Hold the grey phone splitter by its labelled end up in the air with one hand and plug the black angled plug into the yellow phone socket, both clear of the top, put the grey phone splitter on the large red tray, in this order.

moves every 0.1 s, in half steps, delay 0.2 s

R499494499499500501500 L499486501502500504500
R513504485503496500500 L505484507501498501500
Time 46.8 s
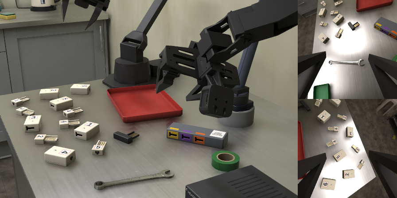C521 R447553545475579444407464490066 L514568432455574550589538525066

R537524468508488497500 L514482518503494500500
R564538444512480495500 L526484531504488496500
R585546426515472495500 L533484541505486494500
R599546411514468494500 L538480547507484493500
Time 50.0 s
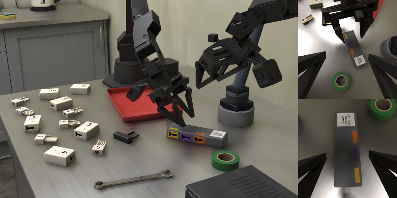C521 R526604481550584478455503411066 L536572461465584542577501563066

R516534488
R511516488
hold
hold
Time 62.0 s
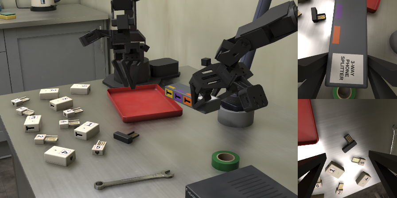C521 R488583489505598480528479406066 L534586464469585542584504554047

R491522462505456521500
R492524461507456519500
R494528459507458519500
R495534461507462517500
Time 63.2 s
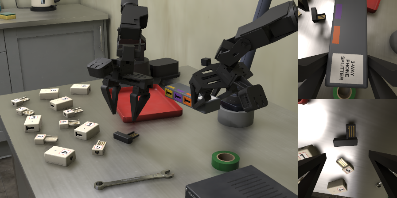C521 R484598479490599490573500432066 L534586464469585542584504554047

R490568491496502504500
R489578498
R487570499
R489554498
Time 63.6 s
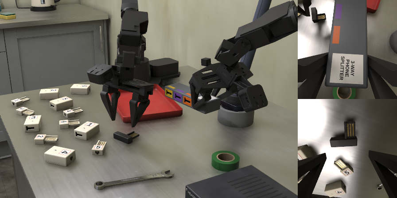C521 R484604477489599488573500432066 L534586464469585542584504554047

R491534498
hold
hold
hold
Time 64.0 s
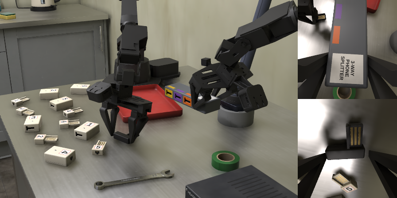C521 R482614477488599488573500431066 L534586464469585542584504554047

R499500499499500501475
hold
R500500497
hold
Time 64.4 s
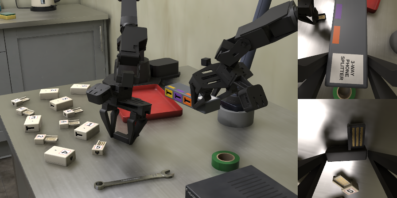C521 R482614477488599489572501431058 L534586464469585542584504554047

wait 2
R498476496497500500500 L485490511
R494432495494500500500 L469490526
R486386498491502498500 L447490544503502503500
R475340501486506498500 L434490559503504503500
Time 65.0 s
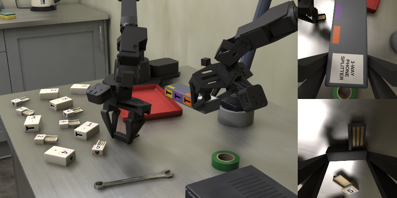C521 R482614477488599489572501431053 L533587465469585542584504554047

R458314511482514500500 L425490572503508503500
R437322535484524499500 L418488582503510503500
R423350559489536501500 L414488584503514503500
R415384577492544500500 L414486581503514503500
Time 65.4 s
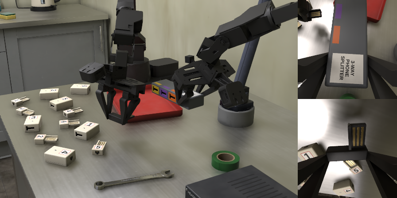C521 R478599480488599490570501428053 L524587473470585543585504553047

R426418589493546502500 L417486568503514503500
R441444590493542502500 L425486556503512503500
R467456578492534503500 L434486540503510503500
R496464561492524503500 L443484524
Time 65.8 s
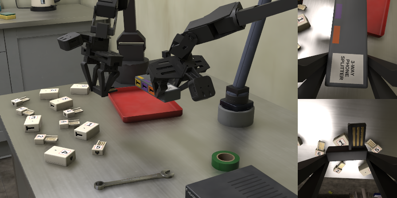C521 R466586492486599492552500415053 L511587484473585545589504546047

R514468542 L457484512503504503500
hold
L483482504
R503474503492500500500
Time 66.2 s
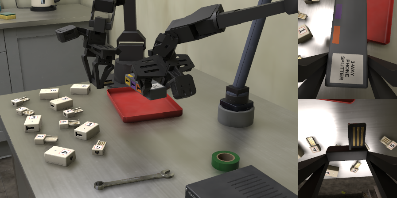C521 R465585501484598494540501408053 L504587488475585546590503543047

hold
hold
R511476502494500497500 L489472501502500510500
R520480505498502493500 L483466498502502513500
R529482507500502492500 L480464498502502515500
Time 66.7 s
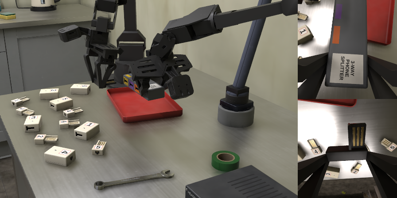C521 R466585502484599494540501408053 L503587488475585546590503543047

R529482507500502492500 L480462498502502515500
R524482503500500494500 L483462498502498513500
R518482500497498497500 L486464498
L487464499
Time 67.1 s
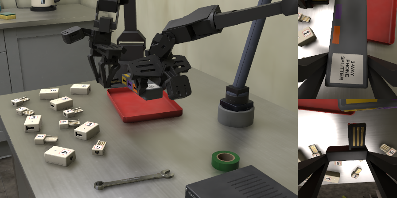C521 R470585503488599496540501408053 L502587487473585545591507541047

L489462501506498508500
hold
hold
R503480494492498500500 L493464502506496505500
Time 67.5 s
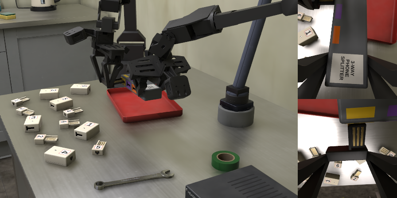C521 R471585503489599497540502409053 L501587486472585545590508542047

R504480490490496502500 L493464502506496503500
R507480490 L490462499507494504500
R511480494493494502500 L486462495507494504500
R514480496 L483462492509492505500
R518480498496496499500 L480462490507490507500
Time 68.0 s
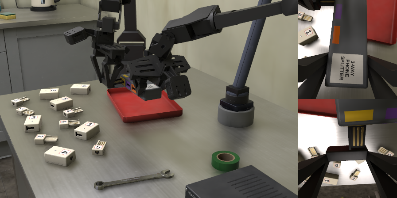C521 R471585503489599496541501409053 L501587486472585545590507543047

hold
R514480499
R513480498494498497500 L483462492
hold
